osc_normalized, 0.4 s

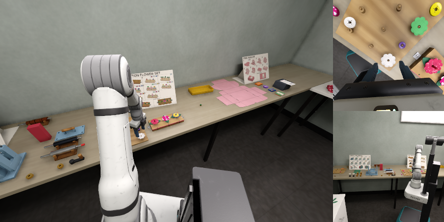R 174 -457 66, 0 0 -100, -24 -97 0, 60. Base. Head -82 39. Camera -65 65 684, 10 -77 -63, -99 -13 0

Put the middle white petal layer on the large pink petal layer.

[0.000, 0.000, -0.123, 0.000, 0.000, 0.000, -0.10, 0.000, 0.000, 0.000, 0.000, 0.000]
